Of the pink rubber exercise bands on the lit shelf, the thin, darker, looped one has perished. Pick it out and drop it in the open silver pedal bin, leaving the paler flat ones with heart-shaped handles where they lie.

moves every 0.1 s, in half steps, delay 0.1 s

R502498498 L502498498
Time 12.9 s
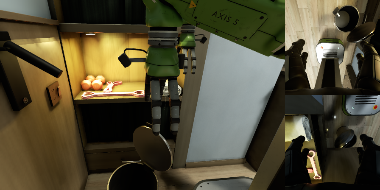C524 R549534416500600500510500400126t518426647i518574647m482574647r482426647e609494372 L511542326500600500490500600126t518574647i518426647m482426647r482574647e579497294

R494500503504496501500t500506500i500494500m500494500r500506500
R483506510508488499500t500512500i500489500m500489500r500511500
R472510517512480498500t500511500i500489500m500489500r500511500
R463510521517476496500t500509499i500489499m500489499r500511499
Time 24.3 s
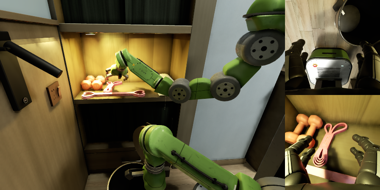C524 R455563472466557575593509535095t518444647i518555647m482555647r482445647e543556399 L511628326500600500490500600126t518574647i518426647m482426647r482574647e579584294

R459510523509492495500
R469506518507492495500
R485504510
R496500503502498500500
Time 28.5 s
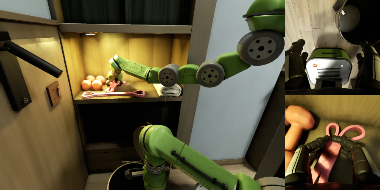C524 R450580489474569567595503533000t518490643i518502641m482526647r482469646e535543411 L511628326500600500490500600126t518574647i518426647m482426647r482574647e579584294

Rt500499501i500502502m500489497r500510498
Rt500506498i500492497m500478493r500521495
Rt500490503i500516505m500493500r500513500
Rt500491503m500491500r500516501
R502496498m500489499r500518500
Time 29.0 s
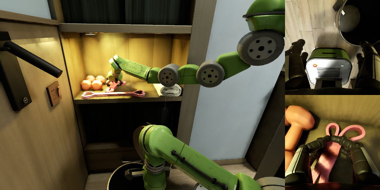C524 R450580488474569567594503533012t518484646i518512645m482528648r482469648e535542411 L511628326500600500490500600126t518574647i518426647m482426647r482574647e579584294

R502488498m500486498r500520498
R504476499m500484497r500521496
R504462499m500481496r500522495
R505450495m500479494r500522494
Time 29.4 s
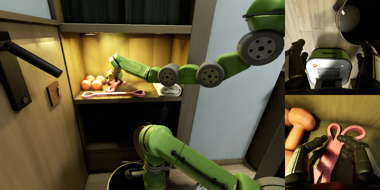C524 R450576488474569567594503533021t518481647i518518647m482530650r482474649e535542411 L511628326500600500490500600126t518574647i518426647m482426647r482574647e579584294

R506442489m500476493r500522493
R506442483m500474492r500523492
R509448479m500472491r500524491
R511460477m500471490r500524491
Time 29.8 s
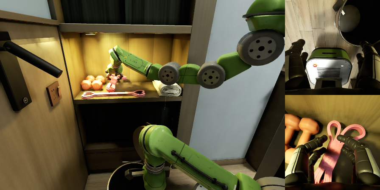C524 R451565485474569567594504533021t518481647i518519647m482530650r482476649e535540410 L511628326500600500490500600126t518574647i518426647m482426647r482574647e579584294

R508476483m500469488r500525490
Rm500467487r500525490
Rm500466486r500526489
Rm500465486r500527489
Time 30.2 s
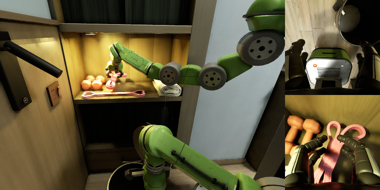C524 R452563483474569567594503533021t518481647i518519647m482528649r482475648e535540409 L511628326500600500490500600126t518574647i518426647m482426647r482574647e579584294

Rm500464485r500529488
Rm500463484r500530488
Rm500462483r500531487
Rm500461482r500532487
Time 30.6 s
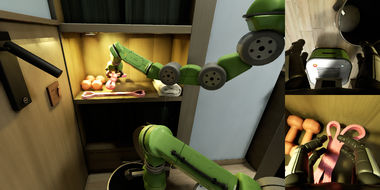C524 R452563483474569567594503533021t518481647i518519647m482527648r482475648e535540409 L511628326500600500490500600126t518574647i518426647m482426647r482574647e579584294

Rm500460481r500533486
Rm500459481
Rm500459480r500534485
R504492488m500458480r500535484
R507482465502502498500r500536484
R508474437504502497500r500537483
R509472414505500495500r500538482
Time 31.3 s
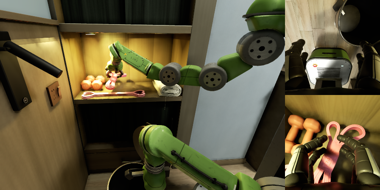C524 R453561479475569568595502532021t518481647i518519647m482526648r482475648e536542405 L511628326500600500490500600126t518574647i518426647m482426647r482574647e579584294

R509480402503500494500r500539482
R509488396499500494500r500539481
R508496392495500491500r500540481
R508506390493500489500r500540480
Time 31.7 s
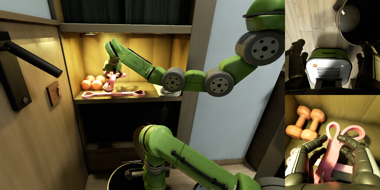C524 R454558458477569569594499533022t518481647i518519647m482526648r482476647e537544394 L511628326500600500490500600126t518574647i518426647m482426647r482574647e579584294

R508512392491498489500r500540480
R506520392487498488500
R506524394483498488500
R505530396481498488500
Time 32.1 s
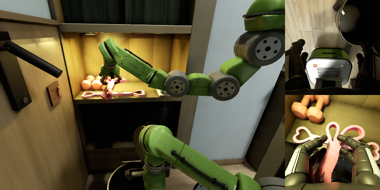C524 R456561435482575563594494534022t518481647i518519647m482526648r482476647e537544385 L511628326500600500490500600126t518574647i518426647m482426647r482574647e579584294

R507536400481498488500
R507542402479498487500
R506546404475498487500
R506550408474496487500
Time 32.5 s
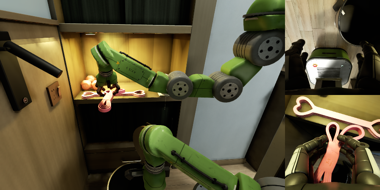C524 R457570414488584552592490537022t518481647i518519647m482526648r482476647e537543379 L511628326500600500490500600126t518574647i518426647m482426647r482574647e579584294

R505556412474496487500
R507560416474494487500
R508566420472494484500
R511572427470494484500
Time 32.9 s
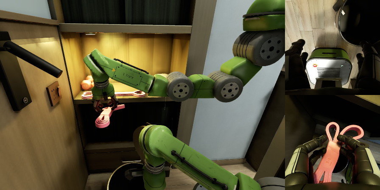C524 R458584395496594535590488542022t518481647i518519647m482526648r482477647e535544375 L511628326500600500490500600126t518574647i518426647m482426647r482574647e579584294

R513574431468494486500
R516580438466494485500
R517582444465492487500
R523586450465492487500
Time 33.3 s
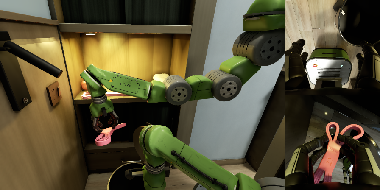C524 R461601380507599513586488549022t518481647i518519647m482526648r482477647e534549375 L511628326500600500490500600126t518574647i518426647m482426647r482574647e579584294

R528590457467492488500
R531592464467490488500
R536594470467490488500
R539590479467490490500r500539481
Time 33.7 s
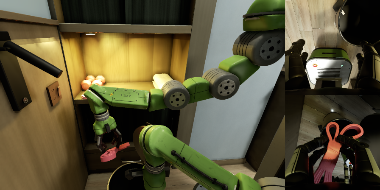C524 R467621371517598491582491557022t518481647i518519647m482526648r482477647e534554378 L511628326500600500490500600126t518574647i518426647m482426647r482574647e579584294

R544588484469490492500
R542578487473490492500
R539564491478492495500
R533548494482494498500
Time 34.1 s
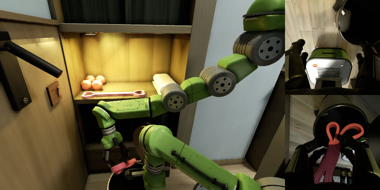C524 R476639367526592472577498564022t518481647i518519647m482526648r482477647e533557381 L511628326500600500490500600126t518574647i518426647m482426647r482574647e579584294

R527536497488496498500
R512514500494498499500
hold
hold
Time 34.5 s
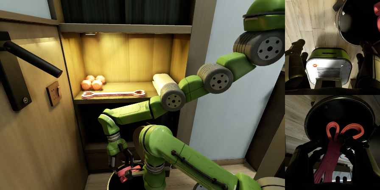C524 R480646366528590466575501566022t518481647i518519647m482526648r482477647e533557382 L511628326500600500490500600126t518574647i518426647m482426647r482574647e579584294

hold
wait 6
Rt500498500i500502500m500459480r500538482
Rt500493500i500507500m500464482r500533484
Rt500488500i500513500m500470485r500527487
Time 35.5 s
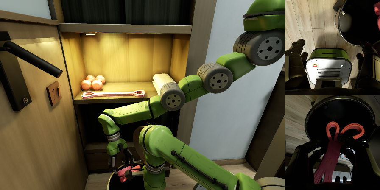C524 R480646366528590466575501566026t518479647i518521647m482526648r482477647e533557382 L511628326500600500490500600126t518574647i518426647m482426647r482574647e579584294

R502494500t500484500i500517500m500477488r500520489
Rt500482500i500518500m500483491r500512493
Rt500485500i500516500m500488493r500507495
Rm500491495r500504497
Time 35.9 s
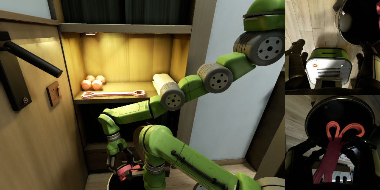C524 R480645366528590466575501566066t518459647i518540647m482528645r482473644e533557382 L511628326500600500490500600126t518574647i518426647m482426647r482574647e579584294

Rm500494497r500502499
Rm500497498r500500499
Rm500500499r500498501
Rm500503500r500496501
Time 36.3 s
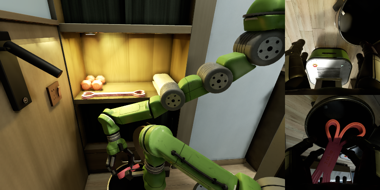C524 R480645366528590466575501566075t518455647i518545647m482529644r482469644e533557382 L511628326500600500490500600126t518574647i518426647m482426647r482574647e579584294

Rm500506502r500494502
Rm500513503r500490502
Rm500513503r500489502
Rm500511501r500491501
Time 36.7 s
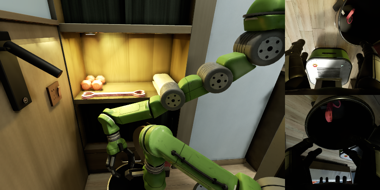C524 R480645366528590466575501566075t518455647i518545647m482539646r482460647e532557382 L511628326500600500490500600126t518574647i518426647m482426647r482574647e579584294

Rr500495500
hold
hold
hold
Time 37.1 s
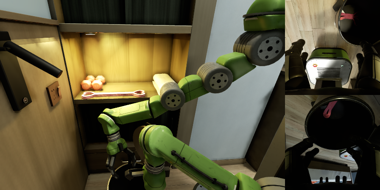C524 R480645366528590466575501566075t518455647i518545647m482545646r482455647e532557382 L511628326500600500490500600126t518574647i518426647m482426647r482574647e579584294

R504494499
R504492499
R500486498
R492476501
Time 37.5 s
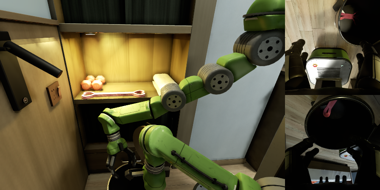C524 R480644366528590466575501566075t518455647i518545647m482545646r482455647e533558382 L511628326500600500490500600126t518574647i518426647m482426647r482574647e579584294

R488460502
R484444502
R480432501
R475422503
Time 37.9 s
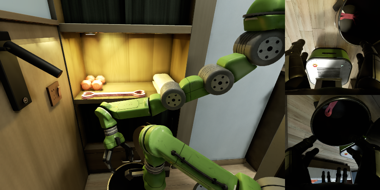C524 R476634367528590466575502566075t518455647i518545647m482545646r482455647e532555382 L511628326500600500490500600126t518574647i518426647m482426647r482574647e579584294

R471418504
R471422504
R475432505
R479442503
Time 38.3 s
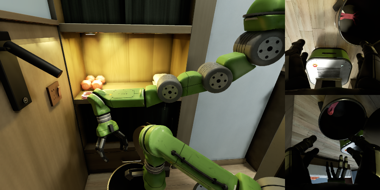C524 R469618368528590466575502566075t518455647i518545647m482545646r482455647e527546383 L511628326500600500490500600126t518574647i518426647m482426647r482574647e579584294

R488460502
hold
hold
hold
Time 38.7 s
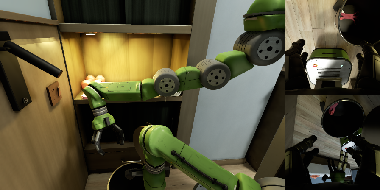C524 R467613368528590466575501566075t518455647i518545647m482545646r482455647e525542383 L511628326500600500490500600126t518574647i518426647m482426647r482574647e579584294

hold
hold
hold
hold
